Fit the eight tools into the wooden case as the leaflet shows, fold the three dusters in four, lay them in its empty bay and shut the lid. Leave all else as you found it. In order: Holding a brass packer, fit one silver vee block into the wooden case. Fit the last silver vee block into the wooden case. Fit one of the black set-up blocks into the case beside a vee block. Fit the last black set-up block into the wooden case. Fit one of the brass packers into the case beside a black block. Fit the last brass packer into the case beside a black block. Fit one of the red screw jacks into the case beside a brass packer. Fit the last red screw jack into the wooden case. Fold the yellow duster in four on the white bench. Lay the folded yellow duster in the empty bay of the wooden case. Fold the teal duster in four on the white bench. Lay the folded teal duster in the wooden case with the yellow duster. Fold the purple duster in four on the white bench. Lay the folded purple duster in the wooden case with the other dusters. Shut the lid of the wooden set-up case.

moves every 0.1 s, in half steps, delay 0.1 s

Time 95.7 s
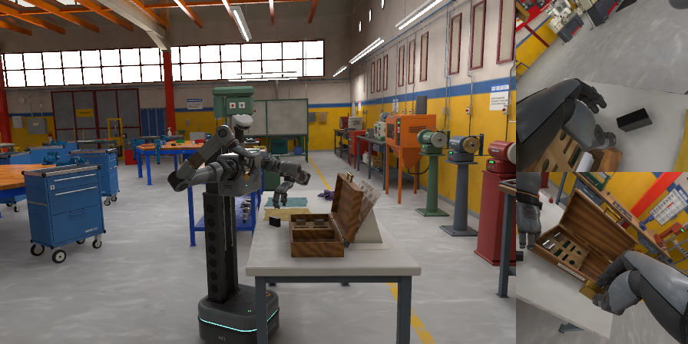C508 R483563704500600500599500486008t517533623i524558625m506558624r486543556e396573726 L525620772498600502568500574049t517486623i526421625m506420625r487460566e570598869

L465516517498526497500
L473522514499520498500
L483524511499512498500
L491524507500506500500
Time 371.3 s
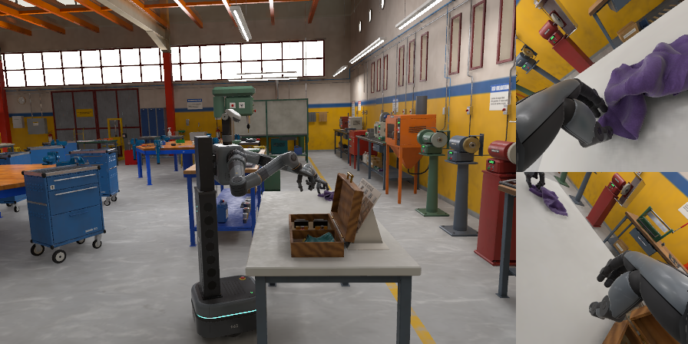C508 R567605806503600501593497536040t517518623i526575624m506575625r487540566e470589755 L620647968504600500401504485021t517471622i525433624m506433623r487460565e508578951

L500502500t501487495i499508498m500508498r500500497e508484494
L498500501500500500500t501491497i499507498m500506499r500500497e504488499
Lt501493498r500500497e501496502
Lt500496499i499506499m500502500r500500497
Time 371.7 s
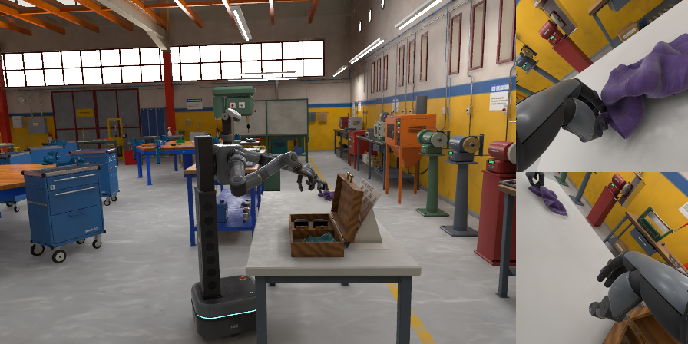C508 R567606807503600501593497536040t517518623i526575624m506575625r487540566e470588755 L620648968504600500401504485000t518456619i525439623m506443621r487460562e509576950

Lt500500501i500505500m500500501
Lt500502502i500504500m500499501r500499498
Lt499504502i500502500m500499502r500499498
Lt499504502r500499499
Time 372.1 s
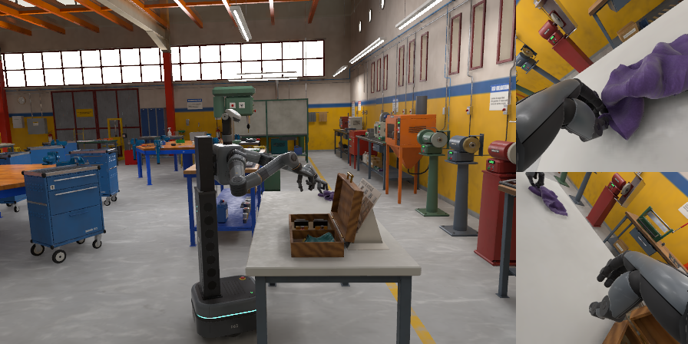C508 R567606806503600501593497536040t517518623i526575624m506575625r487540566e470589755 L620648968504600500401504485001t518459621i525441624m506443623r487459558e509576950

Lm500499501r500499500
Lt500503501i500501500r500499501
L500502500t500501501i500502500m500501500r500500503
L500498500t501494498i500505499m500504499
L498492501t502485494i499510497m500508496r500500501
L497480502t502481492i499512496m500510496r500499498
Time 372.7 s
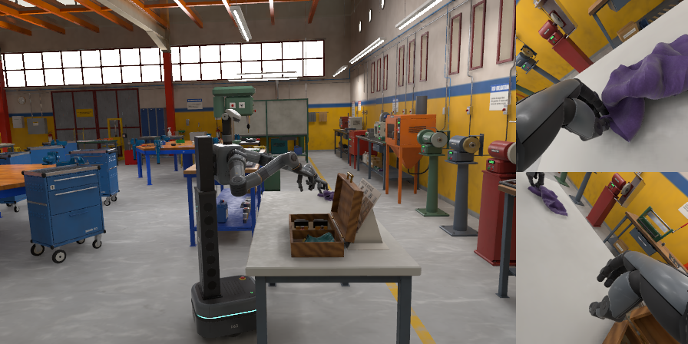C508 R567606806503600501593497536040t517518623i526575624m506575625r487540566e470589755 L620648968503600500401503485001t517460622i525442624m506443623r487459560e509576951

L496470501m500508496
L494464499t502482492r500499498
L493464498t503481491i499513495m500507496r500500498
L494462499m500508496
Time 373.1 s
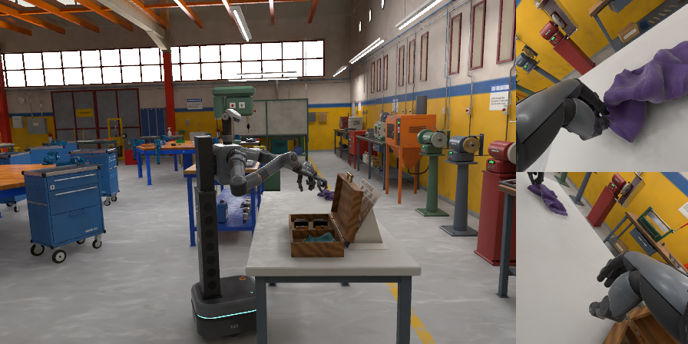C508 R567605807503600501593497536040t517518623i526575624m506575625r487540566e470589755 L619642968503600501401503485000t517458621i524442624m506447622r487457558e507570960

L493464501r500500499
L496466501
L496468501e494472515
L497476500
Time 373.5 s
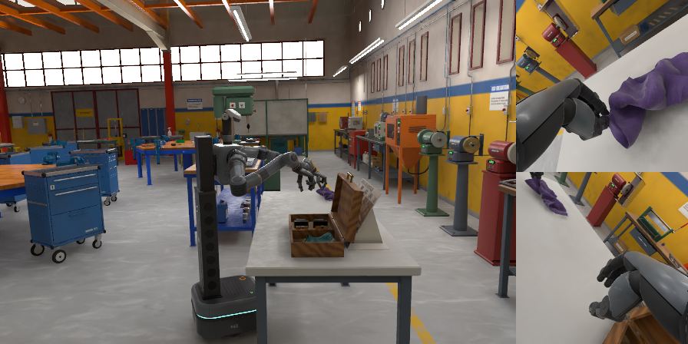C508 R567605807503600501593497536040t517518623i526575624m506575625r487540566e470589755 L618634968504600500401504485000t517458621i524442624m506447622r486457556e504563967

L497484500
L497492500
hold
hold
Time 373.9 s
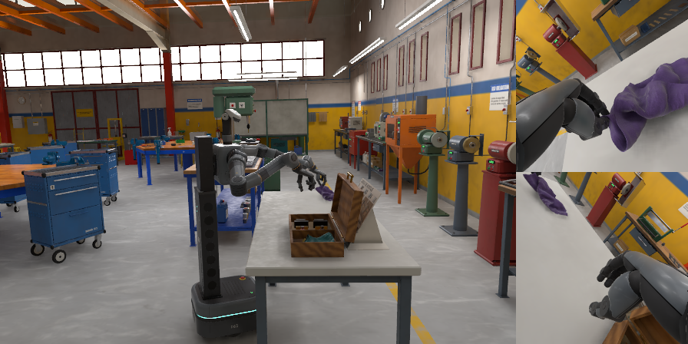C508 R567606807503600501593497536040t517518623i526575624m506575625r487540566e470588755 L618631968503600500401503485000t517458621i524442624m506447622r486457556e504561968

hold
R501500502 L499494498
R502500506502498499500 L496486495500502497500
R502500512502496499500 L492472493501502492500
R502502516500494500500 L488462492501504489500
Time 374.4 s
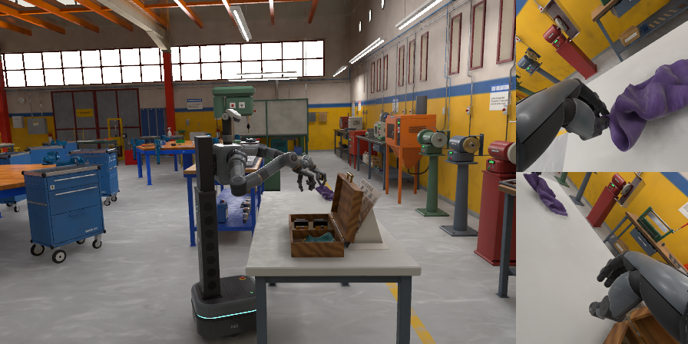C508 R568606807503600501593496537040t517518623i526575624m506575625r487540566e470589755 L618629968504600500401504486000t517458621i524442624m506447622r486457556e503561969

R502502522499492498500 L486450488500506487500t503481492
R504504525500492497500 L483442485500506487500
R506504526502490499500 L482436484500506484500
R507506528502490499500 L481432482501506482500e463470537
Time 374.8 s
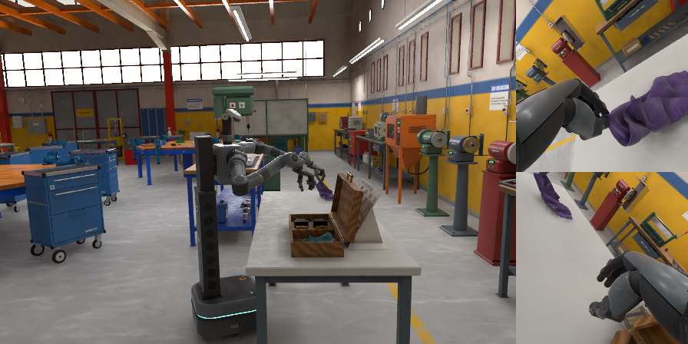C508 R568606811504600502591496542040t517518623i526575624m506575625r487540566e472588755 L615619965513599501401513489000t517458621i524442624m506447622r486457556e497555978

R505504529502490499500e516492498 L481432482501508482500i499514495
R505504529500490497500e513490497 L481434482502508483500
R504504527502490496500 L478434482500508484500t503481491
R504504527503490498500 L475438479500508484500m500509496
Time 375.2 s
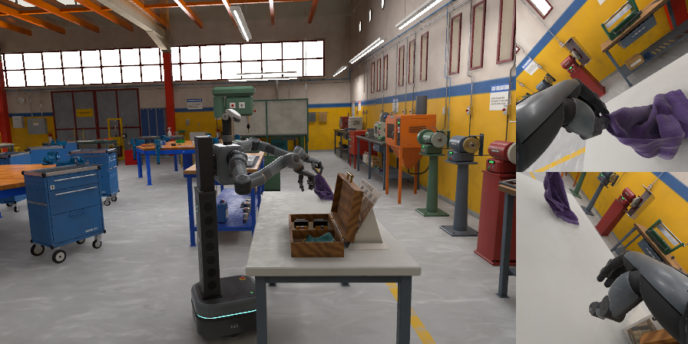C508 R570607818505600503587494549040t517518623i526575624m506575625r487540566e477586755 L611603961528596501404528495000t517458622i524442625m506447623r486457556e487548986

R501504527503490498500 L474438477499508483500
R501502527502490496500 L472442474499508483500
R498504527502488496500 L468442472499508483500
R498504527503488498500 L466444471498508484500
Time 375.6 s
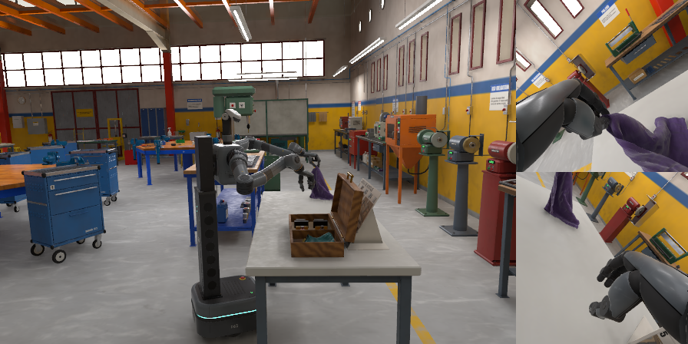C508 R571608824507600505583492555040t517518623i526575624m506575625r487540566e479587755 L606591956539592500408539500000t517458622i524442625m506447623r486457556e481547991

R498502527503490498500 L466446471498510484500
R497502525503490498500 L468446469498510484500
R497504525503488498500 L468446469498508484500t502480491e470494514
R497504525502488496500 L465446469498508484500e470490511
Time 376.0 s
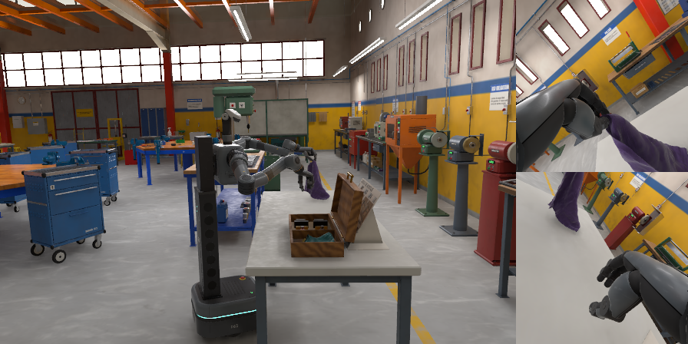C508 R570609829508599507578489561040t517518623i526575624m506575625r487540566e481587756 L599578950550586496414550505000t517458622i524442625m506447623r486457556e473547995

R497504525502488496500 L465444469499510483500
R497502525503490498500 L466444471499510483500
R498502527503490498500 L468446469498508484500
R500502526503488498500 L468448469498508484500i499515494
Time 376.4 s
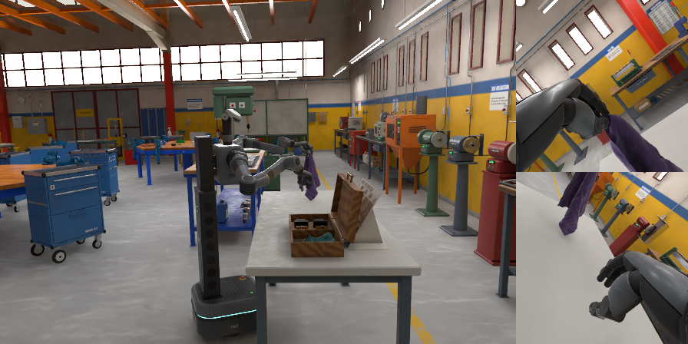C508 R570610835510599510572486568040t517518623i526575624m506575625r487540566e483588756 L592566943560579491421561510000t517457622i524442625m506447623r486457556e467546997

R499502524503488498500 L468448472498510484500
R499502524505490496500 L469450474498510484500
R497502525505490496500 L469452474498508484500
R500500526503490495500 L470456475498506484500
